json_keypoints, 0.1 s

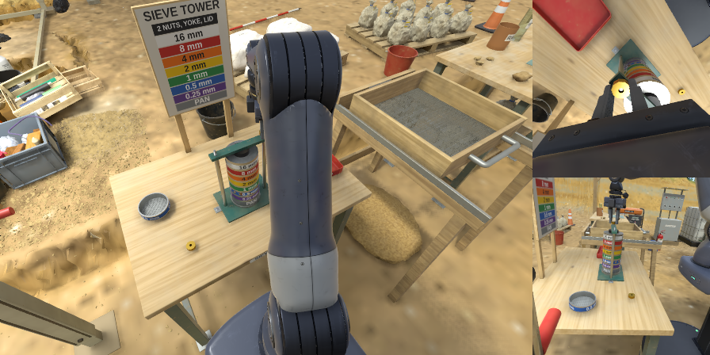R 532 -215 276, -1 0 -100, -86 50 0, 27. Base. Camera 7 111 779, 55 -35 -76, -54 -84 0
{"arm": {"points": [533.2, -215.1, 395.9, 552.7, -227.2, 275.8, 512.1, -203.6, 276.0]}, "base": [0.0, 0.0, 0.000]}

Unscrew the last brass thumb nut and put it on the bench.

{"arm": {"points": [533.5, -214.6, 399.0, 542.8, -216.0, 278.9, 522.8, -214.5, 279.1]}}
